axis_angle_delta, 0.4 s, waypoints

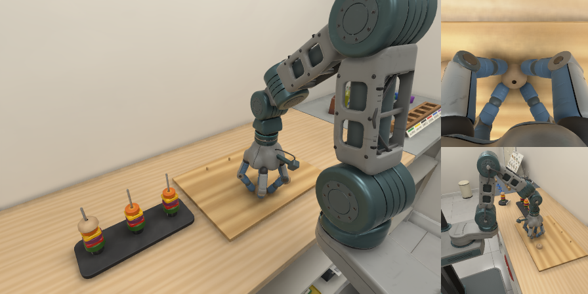R 485 -99 33, 0 0 -100, 73 69 0, 33, tips 0 -27 155, 26 0 155, 0 25 155, -26 0 155. Base. Camera 115 343 516, 67 -53 -52, -62 -78 -1

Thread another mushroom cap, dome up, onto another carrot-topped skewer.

position: 0.0 0.0 3.0; rotation: 0.90 -0.44 -0.04 0.2; gripper: 1.8; thumb: 0.0 0.5 -0.2; index: -0.9 0.0 -0.4; middle: 0.0 -1.0 -0.4; ring: 1.0 0.0 -0.4
base: 0.0 0.0 0.0
